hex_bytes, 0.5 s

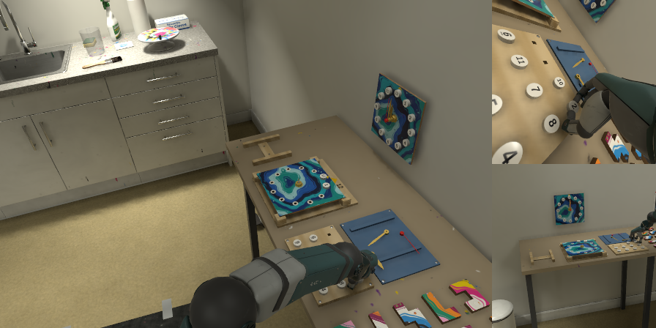R 229 875 593, 0 100 0, 74 0 68, 10, tips 17 28 106, 18 63 108, 6 44 70. Base. Camera 872, -5 61 79, 100 9 0

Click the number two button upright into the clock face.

80480A662800800800EAC800800800800800800800800800800800800
